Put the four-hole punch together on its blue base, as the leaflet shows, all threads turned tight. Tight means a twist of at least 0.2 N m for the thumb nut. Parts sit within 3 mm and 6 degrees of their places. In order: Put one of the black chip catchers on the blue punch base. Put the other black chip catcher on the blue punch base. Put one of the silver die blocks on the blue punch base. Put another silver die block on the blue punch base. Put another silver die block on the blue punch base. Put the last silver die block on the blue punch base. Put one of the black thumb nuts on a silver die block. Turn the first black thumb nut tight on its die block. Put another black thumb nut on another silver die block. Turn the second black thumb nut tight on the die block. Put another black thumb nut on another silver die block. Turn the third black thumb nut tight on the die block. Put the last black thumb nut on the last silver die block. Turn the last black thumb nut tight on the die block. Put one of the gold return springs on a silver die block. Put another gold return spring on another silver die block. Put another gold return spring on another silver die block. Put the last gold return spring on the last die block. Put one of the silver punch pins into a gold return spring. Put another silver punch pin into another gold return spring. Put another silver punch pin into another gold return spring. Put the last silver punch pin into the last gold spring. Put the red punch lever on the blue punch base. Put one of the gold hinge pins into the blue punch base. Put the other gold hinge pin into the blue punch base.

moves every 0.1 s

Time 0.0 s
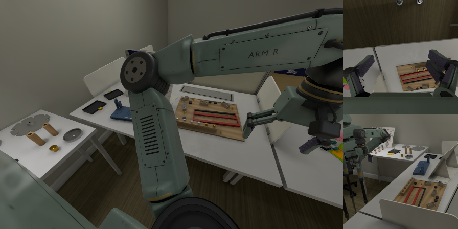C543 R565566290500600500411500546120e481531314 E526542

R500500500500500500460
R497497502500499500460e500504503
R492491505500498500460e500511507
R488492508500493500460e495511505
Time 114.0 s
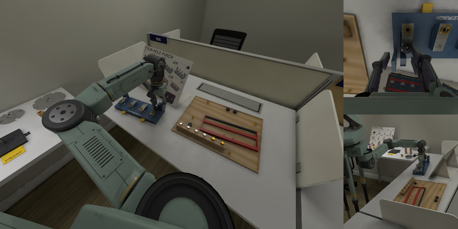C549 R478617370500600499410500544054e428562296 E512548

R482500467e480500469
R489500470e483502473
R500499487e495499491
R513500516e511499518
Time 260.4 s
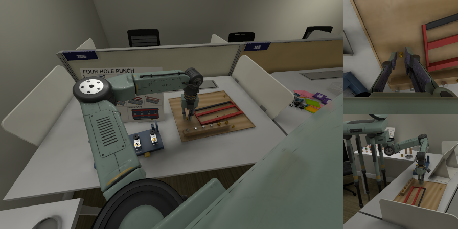C548 R520627356500600500600500501020e439556315 E468548

R500503500
hold
R500500500500500500480
R500500500
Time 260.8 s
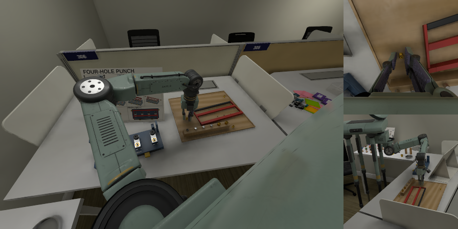C548 R520628356500600500600500501019e440556315 E468548

hold
hold
hold
hold
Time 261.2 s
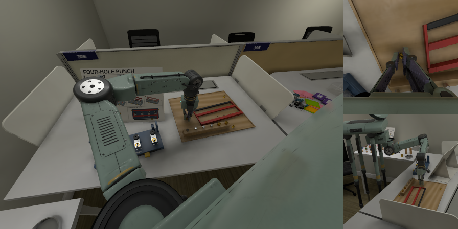C548 R520628356500600500600500501008e439556315 E468548

hold
hold
hold
hold
R499487500
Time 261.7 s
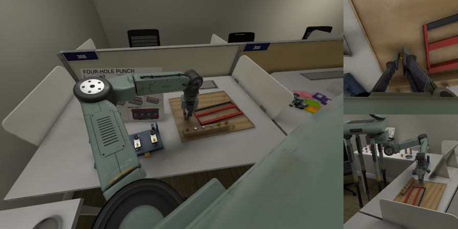C548 R520628356500600500600500501008e439556315 E468548

R497472498
R488460493e490480486
R478459487e482478479
R467463481500498500500e474480471
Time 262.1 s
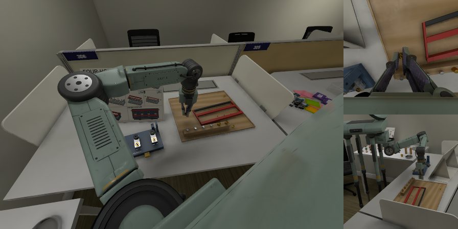C548 R515614354500600501600500501008e435549310 E468548

R460471476499496500500e466496469
R455480473499495500500e461509466
R451486472499495500500e461509461
R451491471499495501500e465505457
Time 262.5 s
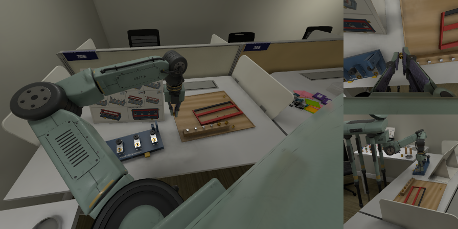C548 R497604343501600501600499507008e420550296 E468548

R451493471499495501500e467503453
R451495470499495501500e469505450
R450496470499496500500e473499444
R451497471499496500500e477500442
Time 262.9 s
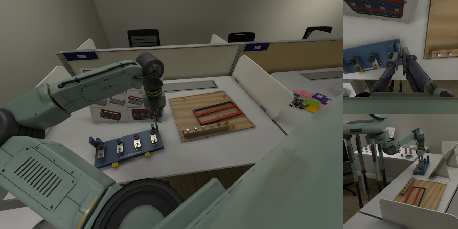C548 R477602332500600501599500513008e407551275 E468548

R450497471499496500500e480503440
R450497470499496500500e484509442
R451496471499496501500e488511445
R451496471500496501500e492512444
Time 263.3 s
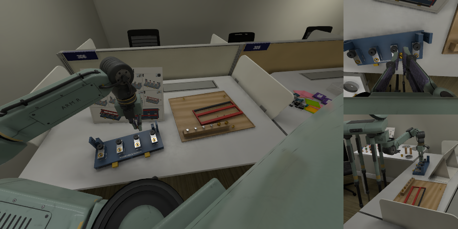C548 R457600320500600501598500519008e400554251 E468548

R451497471500496501500e498506443
R451498471499495500500e501506444
R450500470499495500500e507498443
R451505471500495500500e511497444
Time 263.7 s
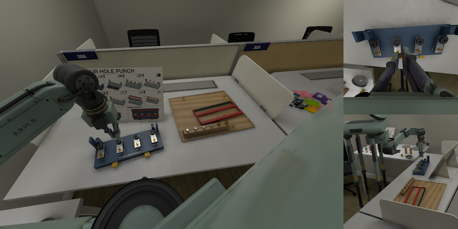C548 R436599308501600501597499525008e400556227 E468548

R454510473500495501500e511503453
R461518477e508513465
R470525483
R483525490
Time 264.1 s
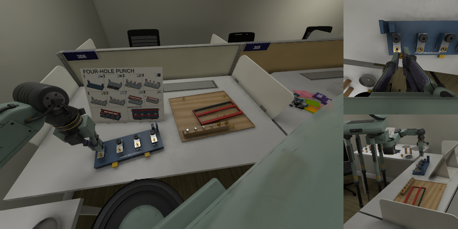C548 R420606299500600501596500529008e403560211 E468548

R493520496
R499511499
hold
hold
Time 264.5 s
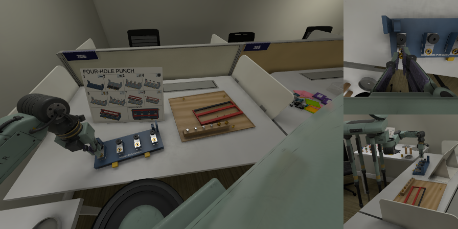C548 R418611297500600501596500529008e403564209 E468548

hold
R500501501
hold
hold
hold
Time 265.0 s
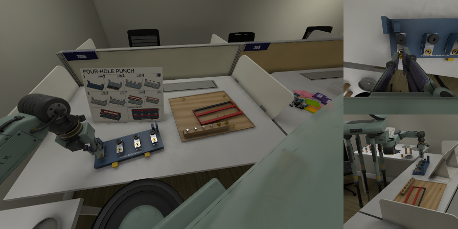C548 R418612298500600501596500529008e403564209 E468548

R501505500500499500500
R502510500
R501511500
R500508500e500501500
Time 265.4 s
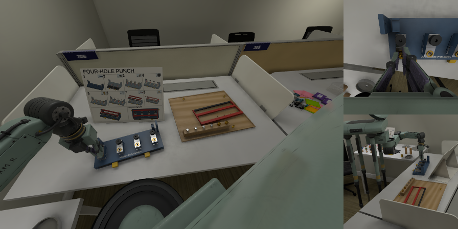C548 R418615298500600500595500530008e403566209 E468548

R501505501e500499500
hold
R500501501
R498502501
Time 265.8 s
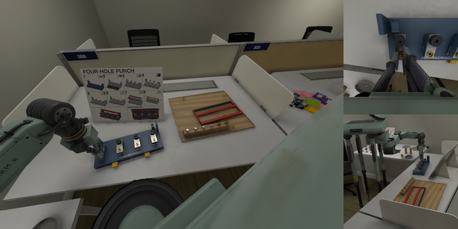C548 R419616298500600500595500530008e402565209 E468548

R498502499
R499502498
R500503499
R501504500
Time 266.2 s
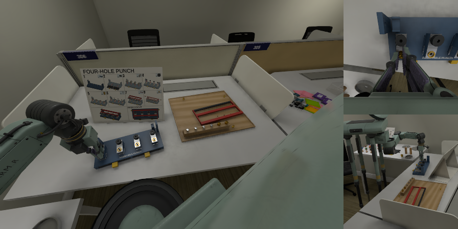C548 R418617297500600501595500530008e403566209 E468548

R501502502
R500501501
hold
hold
R500501501500499500510
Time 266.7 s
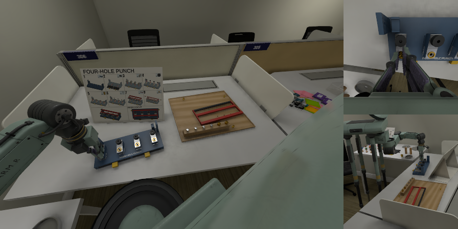C548 R418617298500600500595500530008e402566209 E468548

hold
hold
hold
hold
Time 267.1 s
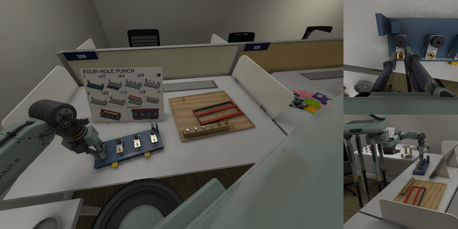C548 R418617298500600500595500531018e402566210 E468548

hold
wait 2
R500486500
R500473500500500500503e502484501
R500464500
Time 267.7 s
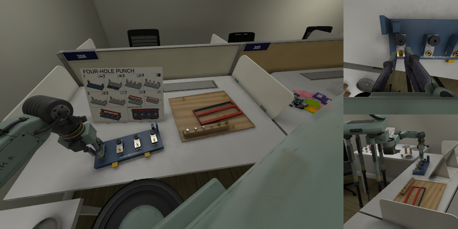C548 R418612298500600500595500531018e403563210 E468548

R500464499
R500472500
R500482500
R500493500
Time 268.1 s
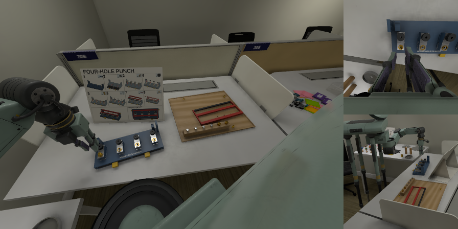C548 R418600298499600500595500531021e403558211 E468548

hold
hold
R500500500
B500499500
B499496500
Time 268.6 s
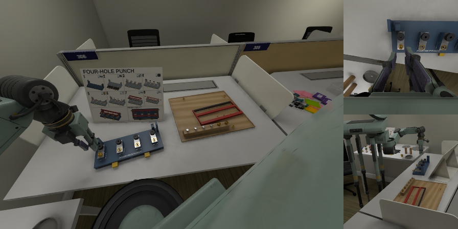C548 R418600298500600500595500531021e403558211 E468548

B497489500
B494480499
B492472499
B490466499
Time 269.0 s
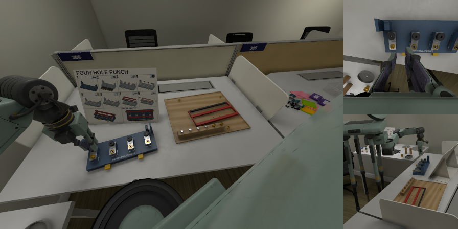C548 R418600298500600500595500531021e402558210 E468548

B489463500
B488460499
B489460499
B489461499
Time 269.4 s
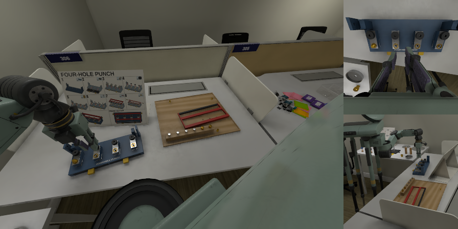C548 R418600298500600500595500531021e401558210 E468548

B490465499
B491470499
B493477500
B496485500
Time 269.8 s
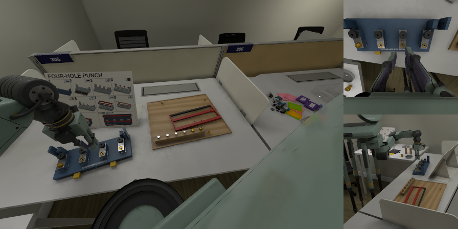C548 R418600298499600500595501531021e402558210 E468548

R500500500 B498494500
hold
hold
hold
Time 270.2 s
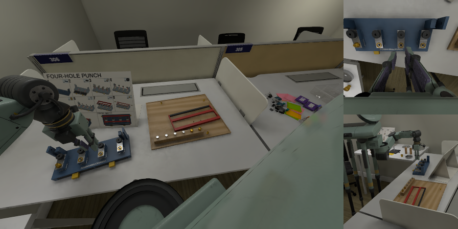C548 R419600298500600500595500531021e403558211 E468548

hold
R511502509
R523503519
R536505530e492487538
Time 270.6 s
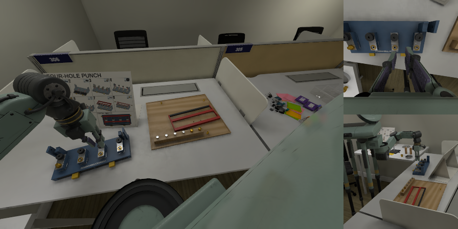C548 R425600303500600500595500531021e402557215 E468548

R540506535500499500500e493485546
R544507538e494486553
R544507540e496489557
R542507541501499499500e501489559
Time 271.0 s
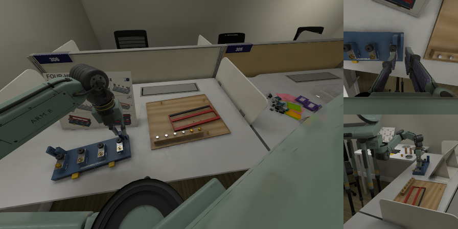C548 R443603318499600500595501532021e400551237 E468548

R540507543e504492559
R538507546501499500500e508493561
R536507548e512495561
R532507549500499500500e516498560
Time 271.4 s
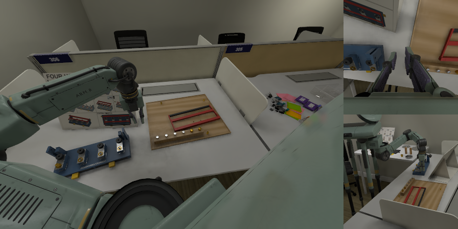C548 R458606337499600499594501533021e403548262 E468548

R530507550e518501556
R527507552501499499500e521503553
R524507553e523506550
R521507555501499500500e526507548
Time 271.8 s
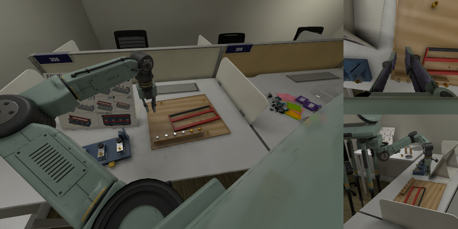C548 R470609358500600499594500534021e413549285 E468548

R519507556e529508546
R517507557e532508544
R515507557502499500500e533511542
R513510552e532512536
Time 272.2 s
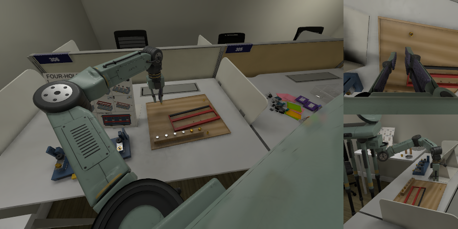C548 R477612381500600499593500536021e426553304 E468548

R511514545e530513531
R506516529501500500500
R502516515
R499511506
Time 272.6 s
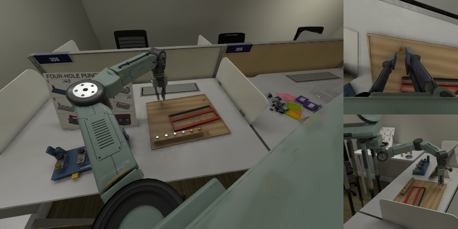C548 R480618391500600499593500536021e435557313 E468548

hold
hold
hold
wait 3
R499500500
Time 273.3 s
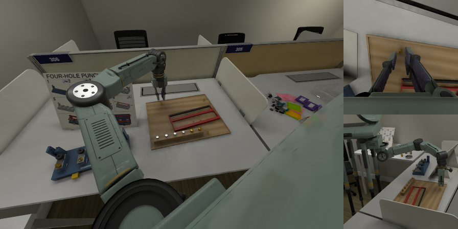C548 R480619392500600500593500536021e435558313 E468548

hold
hold
hold
R500506499500505500500
R500513498500511500500
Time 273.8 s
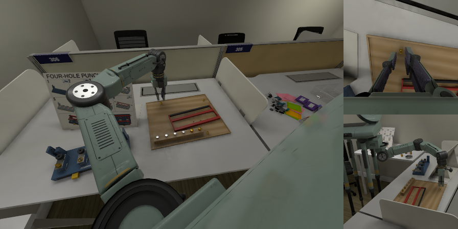C548 R479619392500600500594500534021e435559313 E468548

R500518498500512500500
R500518499500510500500
R500516499500506500500e499506501
R499512500e499503500
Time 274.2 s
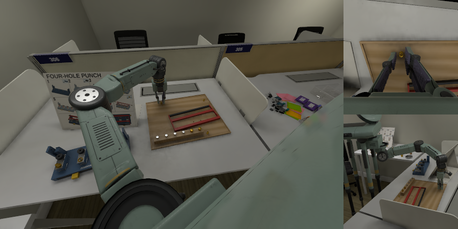C548 R479627391500600500598500520021e434563313 E468548

R500506500e500500500
hold
R500500500
R499500500500500500479
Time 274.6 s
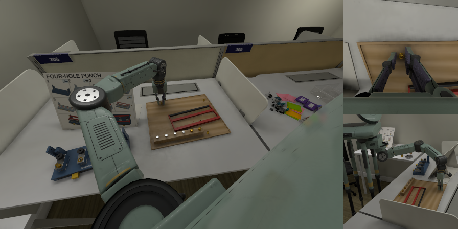C548 R479628391500600500598500520021e434563313 E468548

hold
hold
hold
hold
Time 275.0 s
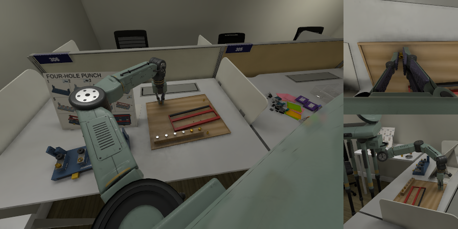C548 R479628391500600500598500520009e434563313 E468548

hold
hold
hold
R500487500
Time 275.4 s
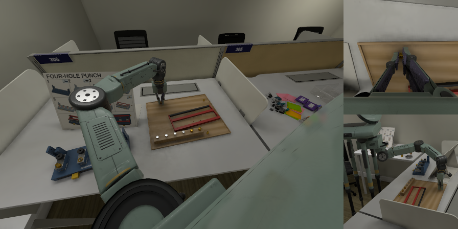C548 R479628391500600500598500520008e434563313 E468548

R500472499
R497458493
R494452486e493474487
R490453476500499500500e486473480
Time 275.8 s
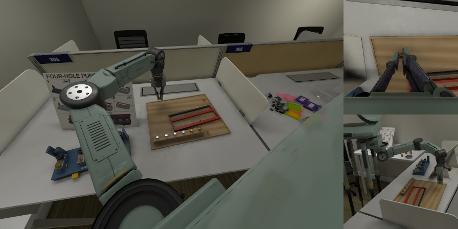C548 R478614388500600500598500520008e432556310 E468548

R486458467500498500500e480474473
R482469459499496500500e475479466
R480477454499494500500e473482462
R479484450498493500500e471487457
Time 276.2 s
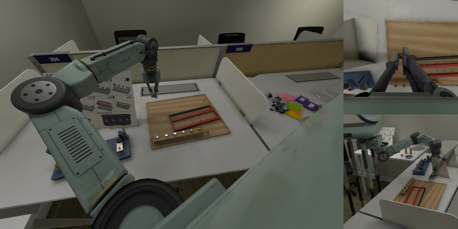C548 R471599373499600501597500525008e422546297 E468548

R478489449498494499500e472491456
R477495449498494499500e474494454
R476498448499494500500e475496450
R475499450499494500500e478499450
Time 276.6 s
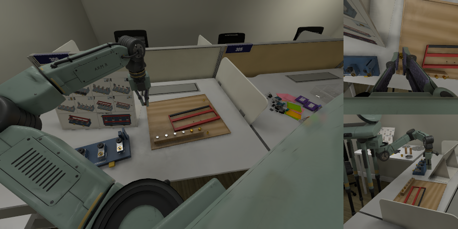C548 R461596352500600501594500533008e411543277 E468548

R473500451499495500500e481501449
R469500454499495500500e484502447
R466500455499495500500e487505447
R463499456499494499500e489507444
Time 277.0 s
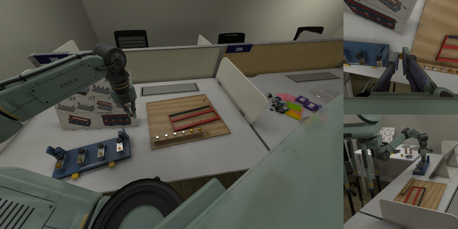C548 R449596333499600501592500540008e403544255 E468548

R462500459499494499500e493509446
R459500461499494500500e496510448
R457500463499495500500e499511450
R456499465499495500500e502511453
